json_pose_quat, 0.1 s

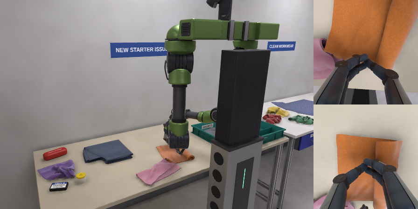R 507 -18 58, 0 0 -100, 0 -100 0, 0, tips 0 -4 145, 12 3 147, -12 4 146. L 335 0 59, 0 0 -100, 0 -100 0, 0, tips 0 4 145, 12 -3 146, -12 -3 146. Base. Camera -797 876 815, 82 -49 -28, -51 -86 0
{"right": {"position": [0.507, -0.018, 0.058], "rotation": [0.000, 1.000, -0.001, 0.001], "gripper": 0.000, "thumb": [0.000, -0.004, 0.145], "index": [0.012, 0.003, 0.147], "middle": [-0.012, 0.004, 0.146]}, "left": {"position": [0.335, 0.000, 0.059], "rotation": [0.002, 1.000, -0.002, 0.002], "gripper": 0.000, "thumb": [0.000, 0.004, 0.145], "index": [0.012, -0.003, 0.146], "middle": [-0.012, -0.003, 0.146]}, "base": [0.000, 0.000, 0.000]}

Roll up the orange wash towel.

{"right": {"position": [0.506, -0.024, 0.079], "thumb": [0.000, 0.000, 0.143], "index": [0.012, 0.000, 0.145], "middle": [-0.012, 0.000, 0.145]}, "left": {"position": [0.334, -0.006, 0.080], "rotation": [0.001, 1.000, -0.002, 0.002], "gripper": 0.001, "thumb": [0.000, -0.001, 0.142], "index": [0.012, 0.002, 0.144], "middle": [-0.012, 0.000, 0.145]}}
